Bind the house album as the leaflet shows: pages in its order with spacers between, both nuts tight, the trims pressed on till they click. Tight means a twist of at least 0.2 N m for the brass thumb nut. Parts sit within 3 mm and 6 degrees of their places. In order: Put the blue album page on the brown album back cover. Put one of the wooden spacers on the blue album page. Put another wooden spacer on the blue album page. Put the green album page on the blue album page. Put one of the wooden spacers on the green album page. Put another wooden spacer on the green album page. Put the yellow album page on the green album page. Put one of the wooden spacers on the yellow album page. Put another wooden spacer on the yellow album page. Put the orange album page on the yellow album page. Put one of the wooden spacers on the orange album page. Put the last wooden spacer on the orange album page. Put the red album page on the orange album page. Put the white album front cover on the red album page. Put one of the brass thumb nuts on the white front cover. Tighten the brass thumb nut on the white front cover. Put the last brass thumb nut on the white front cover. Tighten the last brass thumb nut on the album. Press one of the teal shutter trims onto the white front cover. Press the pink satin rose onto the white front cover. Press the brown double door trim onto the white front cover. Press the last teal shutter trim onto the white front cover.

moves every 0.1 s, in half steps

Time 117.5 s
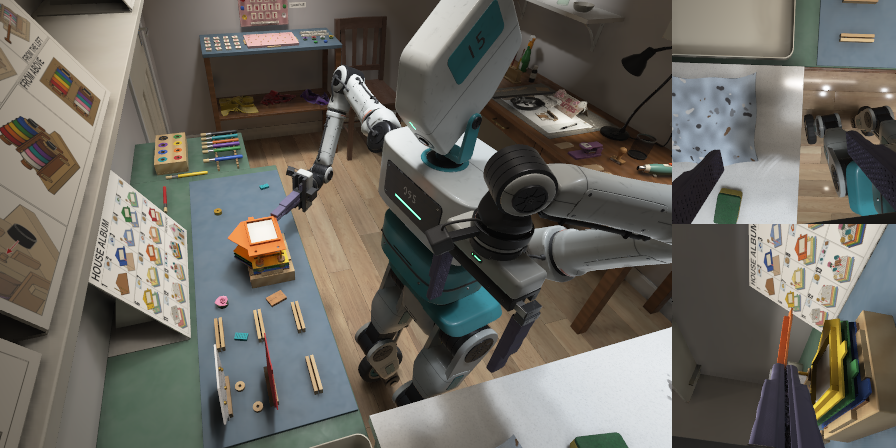C541 R461695480450501414499600501001e512627568 L551630341500600500455500589128e623582345

R509512505
hold
hold
R502500499500500500500
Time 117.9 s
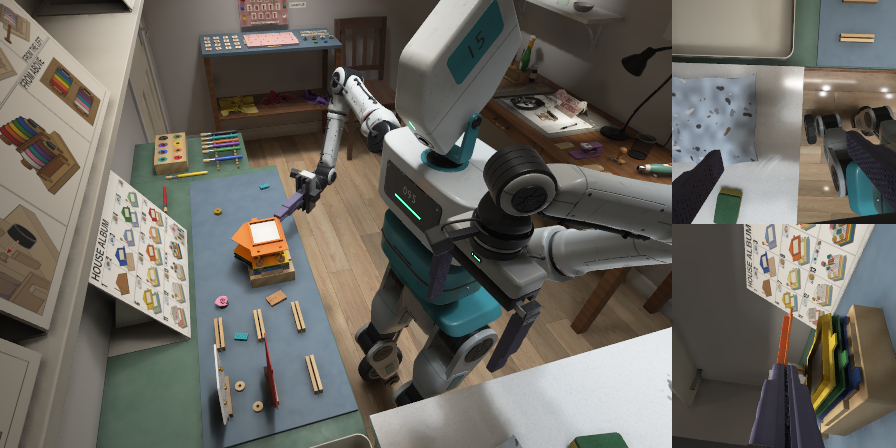C541 R462696481449500414500600500001e512628568 L551630341500600500455500589128e623582345

hold
hold
R500504500
R500508500
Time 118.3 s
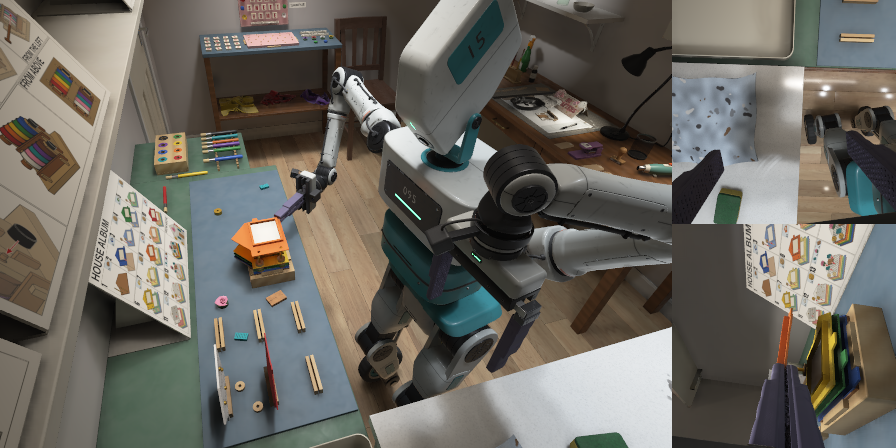C541 R462696481449500414500600500001e512629568 L551630341500600500455500589128e623582345

R501512502500502500500
R501516502
R500518500
R500518500
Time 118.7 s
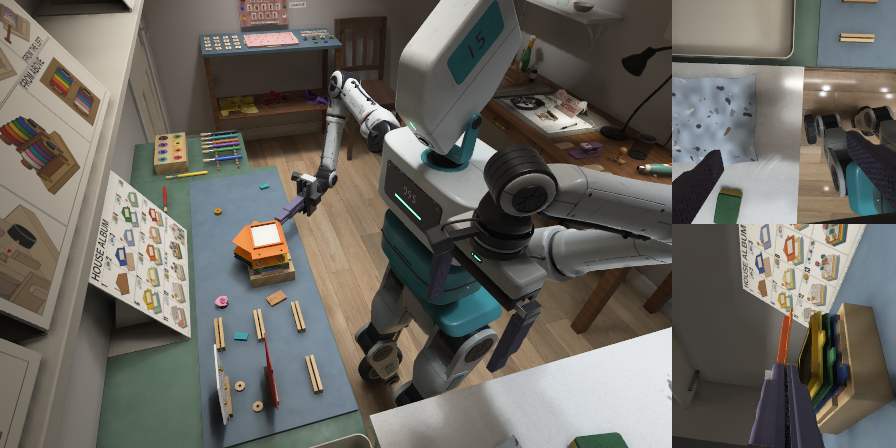C541 R462700481448500414500600500001e510631568 L551630341500600500455500589128e623582345

R500520500
R502520499
R500516500
R500510500
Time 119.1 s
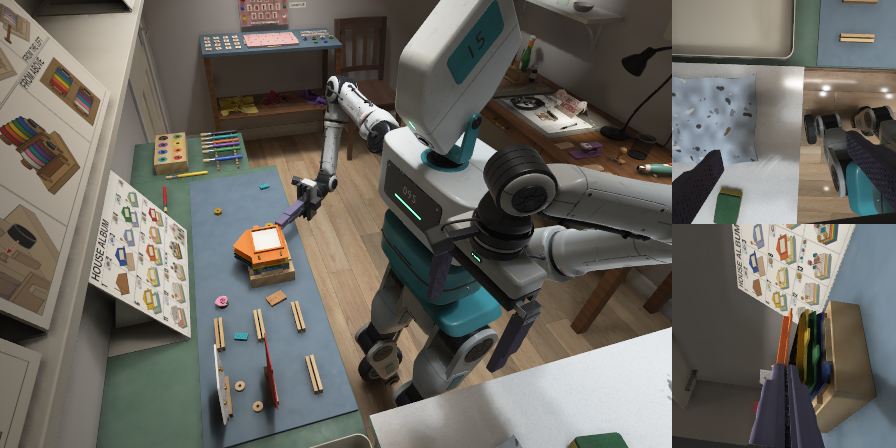C541 R462704481448500414500600500001e507635567 L551630341500600500455500589128e623582345

hold
hold
R500500500
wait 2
R500500500503500501500
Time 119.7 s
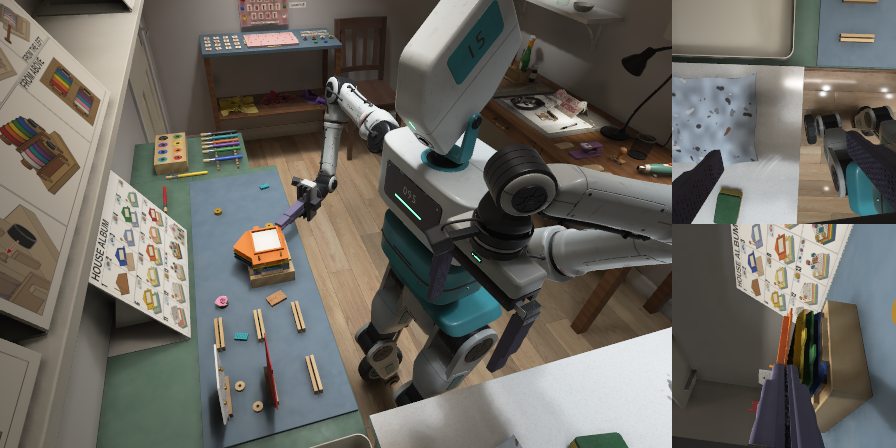C541 R462704481448501414500600501001e507635567 L551630341500600500455500589128e623582345

R500498500505500502500
R500496500508500503500
R500498500508500503500
hold
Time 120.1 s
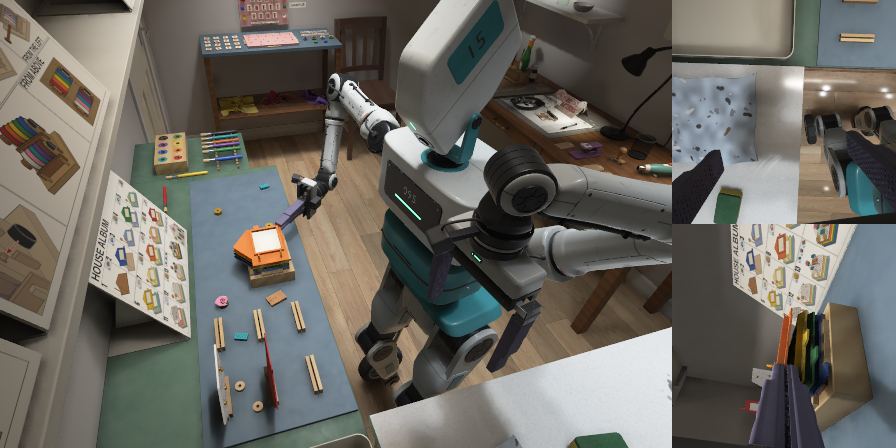C541 R462704481448504415498600506001e509633568 L551630341500600500455500589128e623582345

hold
R500500500500500500511
hold
hold
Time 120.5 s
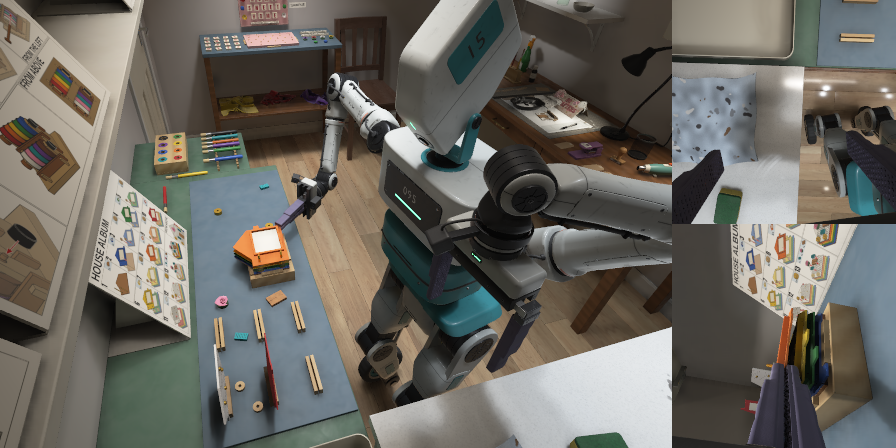C541 R462704481448504415498600506012e509633568 L551630341500600500455500589128e623582345

hold
hold
R500500504
R500500511
